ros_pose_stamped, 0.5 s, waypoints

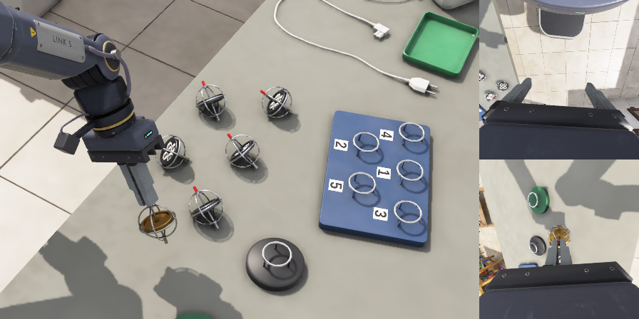R 401 -416 129, -7 -52 -85, -16 85 -50, 4. L 372 -8 310, 0 0 -100, 0 100 0, 110. Camera -130 -923 1080, 54 36 -76, 61 -79 7
right_pose: {position: {x: 0.4008, y: -0.4160, z: 0.1294}, orientation: {x: 0.069, y: -0.960, z: 0.265, w: 0.053}}
right_gripper: {position: 0.0041}
left_pose: {position: {x: 0.3717, y: -0.0077, z: 0.3103}, orientation: {x: 0.000, y: -1.000, z: -0.001, w: 0.001}}
left_gripper: {position: 0.1100}

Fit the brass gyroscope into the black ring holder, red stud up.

right_pose: {position: {x: 0.4856, y: -0.5651, z: 0.1451}, orientation: {x: 0.070, y: -0.995, z: 0.064, w: 0.011}}
right_gripper: {position: 0.0004}
left_pose: {position: {x: 0.3721, y: -0.0081, z: 0.3101}, orientation: {x: 0.000, y: -1.000, z: 0.000, w: 0.000}}
